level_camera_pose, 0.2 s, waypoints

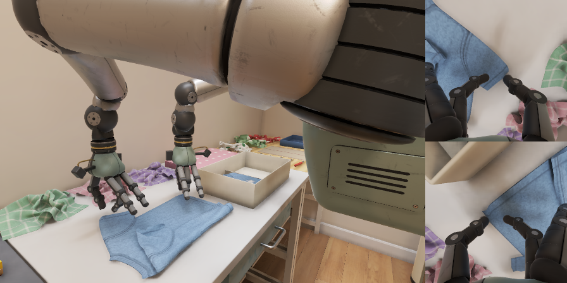R -84 313 749, 2 100 -3, 44 -4 -90, 25, tips 0 -22 145, 23 103 129, 0 21 147, -23 103 129. L -264 304 589, 5 100 -2, -93 5 36, 25, tips 0 22 145, 23 -102 129, 0 -20 147, -23 -102 129. Base. Camera 352, 1 19 98, 100 -5 0
R479578437502600497544496410025t500500500i500500500m500500500r500500500 L434576397505600498407505536025t500500500i500500500m500500500r500500500 B500500500

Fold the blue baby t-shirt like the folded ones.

R479579437501600497535497406025i500499501m500500499 L434577397504600499406504533024t500501500
